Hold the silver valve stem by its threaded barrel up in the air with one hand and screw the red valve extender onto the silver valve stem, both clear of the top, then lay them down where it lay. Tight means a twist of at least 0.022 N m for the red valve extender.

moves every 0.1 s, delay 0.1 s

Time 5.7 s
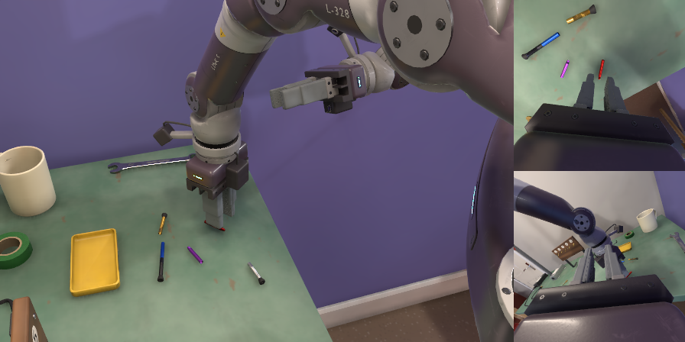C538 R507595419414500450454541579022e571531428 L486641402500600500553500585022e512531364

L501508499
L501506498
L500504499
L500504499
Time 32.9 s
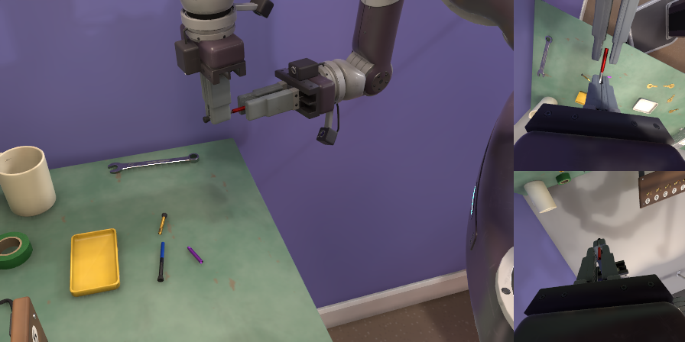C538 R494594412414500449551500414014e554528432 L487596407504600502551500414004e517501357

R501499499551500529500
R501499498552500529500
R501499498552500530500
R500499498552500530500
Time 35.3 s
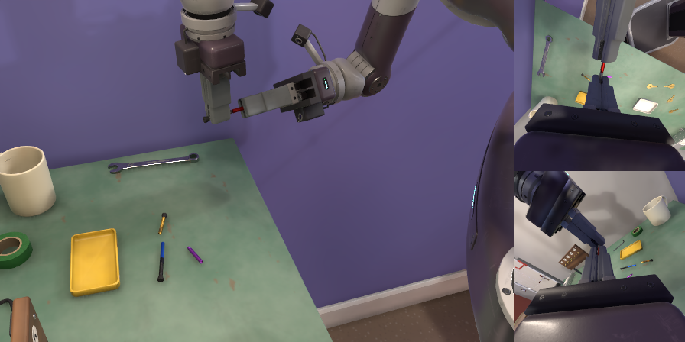C538 R494594413414500449461566564005e562531424 L487596407503600502551500414004e517501358

R500499498449500470500
R500499499449500470500
R500499499448500470500
R500499499449500470500
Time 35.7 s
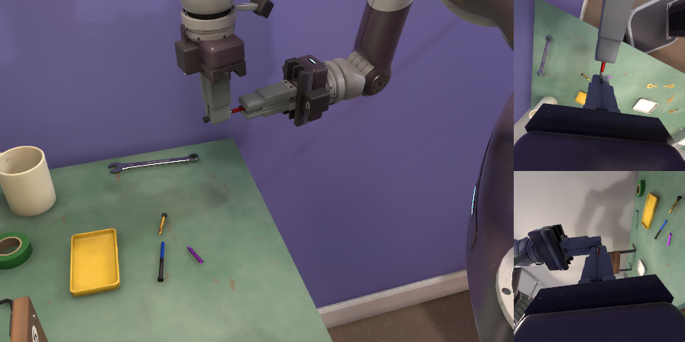C538 R494594412414500449497600505005e559529427 L487596407503600502551500414004e517500358

R500499499449500470500
R500499499448500470500
R500499498448500470500 L501499498
R500499499449500471500
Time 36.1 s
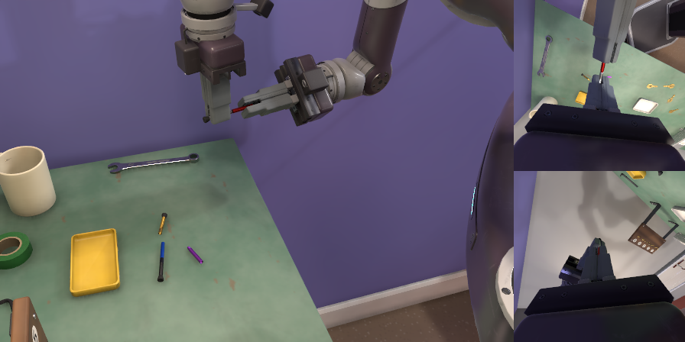C538 R494594412414500449541558430005e556528430 L487596407503600502551500414004e517500358

R500499499449500471500
R500499499449500471500
R500499499448500470500
R500499499448500470500
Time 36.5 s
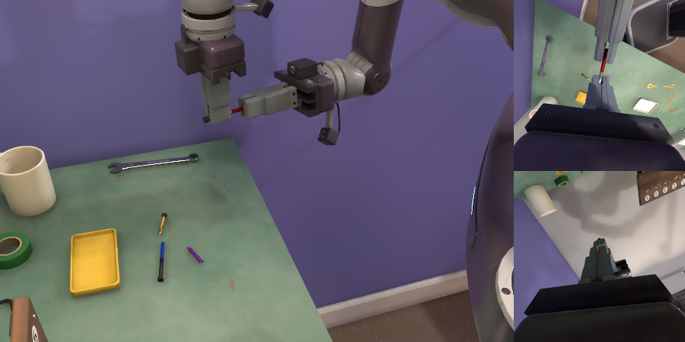C538 R494594412414500449550483415005e554527432 L487596407503600502551500414004e517500358

R500499499448500470500
R500499499448500471500
R500499499449500471500
R500499499449500470500
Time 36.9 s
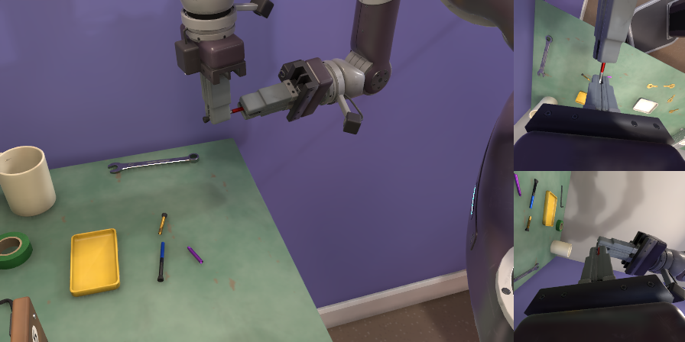C538 R494594412414500449520408467005e552527434 L487596407503600502551500414004e517500358

R500499499448501470500
R500499499448501470500
R500499499448500470500
R500499499448500470500
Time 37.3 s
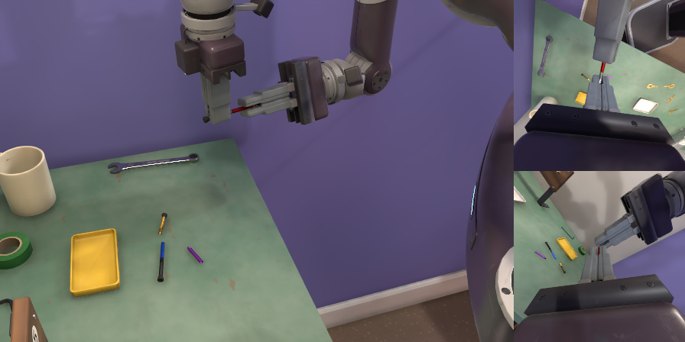C538 R494594412414500449480408533005e551527436 L487596407503600502551500414004e517500358

R500499499452501473500
R500499499471501483500
R500499499490500494500
hold
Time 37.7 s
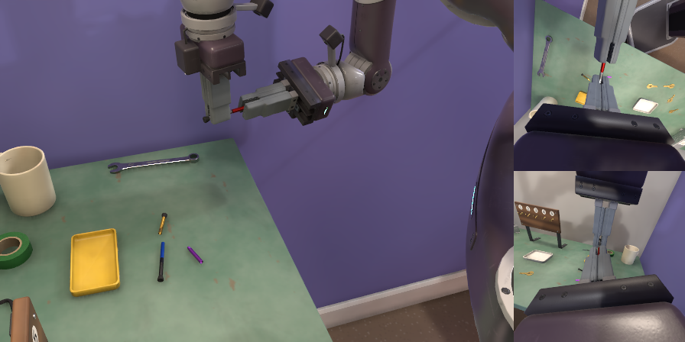C538 R494594412414500449452466581005e550527437 L487596407503600502551500414004e517500358

hold
hold
R500499499522501513510
R500499499544501525509
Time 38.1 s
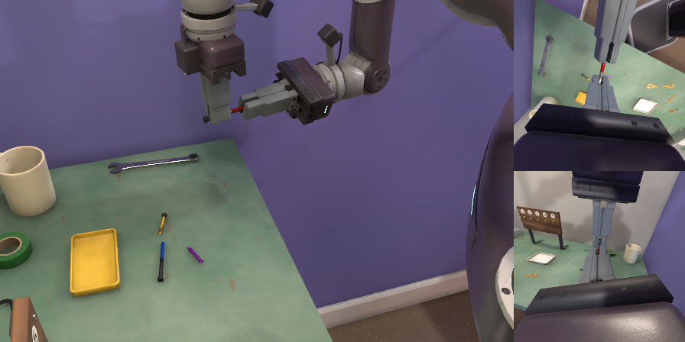C538 R494594412414500449452467581005e550527437 L487596407503600502551500414004e517500357

R500499498553500530500
R501499498552500530500
R501499499552500530500
R500499499552500530500
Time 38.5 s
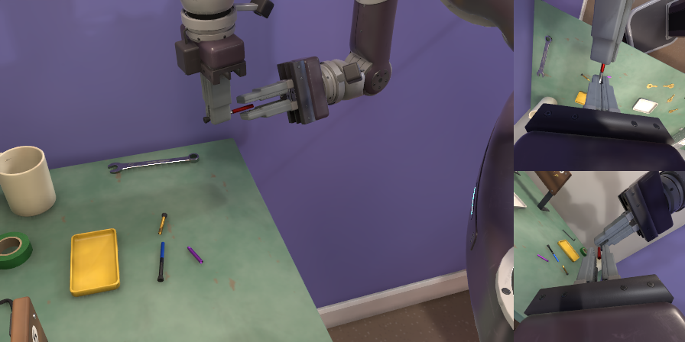C538 R494594412414500449483406529014e551527436 L487596407504600502551500414004e517500357

R500499498552500529500
R501499498551500529500
R501499498552500530500
R501499499552500530500
